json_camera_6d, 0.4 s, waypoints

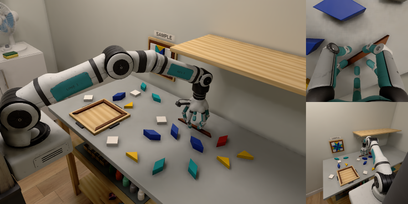R 209 104 1150, -4 85 52, 69 -35 63, 55, tips 0 -35 147, 34 -11 147, 21 29 147, -21 29 147, -34 -11 147. Base. Camera 722, 4 -85 -52
{"arm": {"position": [0.209, 0.104, 1.150], "rotation": [-0.719, -0.392, 0.575, 0.694, -0.351, 0.628], "gripper": 0.055, "thumb": [0.000, -0.035, 0.147], "index": [0.034, -0.011, 0.147], "middle": [0.021, 0.029, 0.147], "ring": [-0.021, 0.029, 0.147], "little": [-0.034, -0.011, 0.147]}, "base": [0.000, 0.000, 0.000]}

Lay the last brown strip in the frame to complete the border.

{"arm": {"position": [0.208, 0.124, 1.162], "rotation": [-0.718, -0.392, 0.575, 0.694, -0.351, 0.628], "gripper": 0.055, "thumb": [0.000, -0.035, 0.147], "index": [0.034, -0.011, 0.147], "middle": [0.020, 0.029, 0.147], "ring": [-0.021, 0.029, 0.147], "little": [-0.033, -0.011, 0.146]}, "base": [0.000, 0.000, 0.000]}
